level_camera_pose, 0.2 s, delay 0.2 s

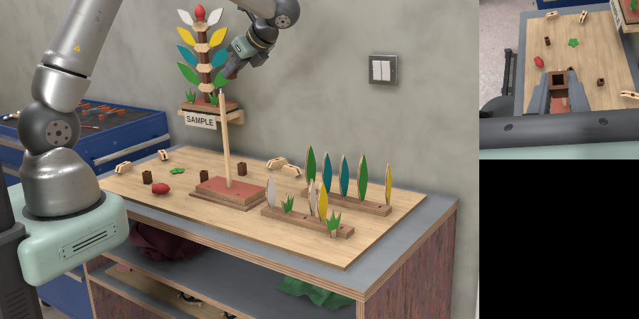R -43 236 1326, -58 64 50, 65 1 76, 19. Base. Camera 593, -3 33 94, 100 8 0
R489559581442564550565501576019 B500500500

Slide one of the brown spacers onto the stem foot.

R482564588441564550564500577000
